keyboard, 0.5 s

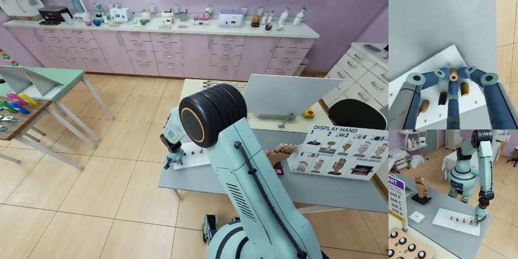R -101 731 308, 0 100 -1, -63 1 78, 15, tips 0 -15 147, 14 8 147, -14 8 147. Base. Camera 763, 0 81 59, 100 0 0

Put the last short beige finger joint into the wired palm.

> f1 x15 thumb 0 7 -4 index -9 -6 -5 middle 9 -6 -5
